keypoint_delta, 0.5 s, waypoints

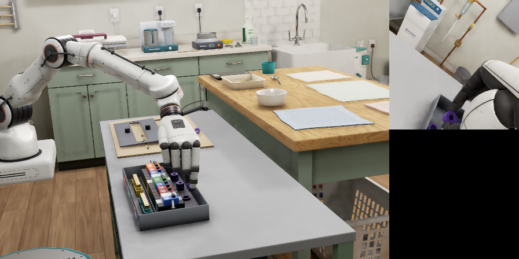R -37 517 1279, 4 98 -19, 24 -19 -95, 8, tips 22 45 176, 22 85 178, 10 64 89, -14 60 80, -31 60 72. Base. Camera 605, -1 27 96, 100 5 0

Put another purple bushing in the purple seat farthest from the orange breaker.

R500540499505498489501500504t502516496i503485496m500500500r500501499l501499500 B500500500
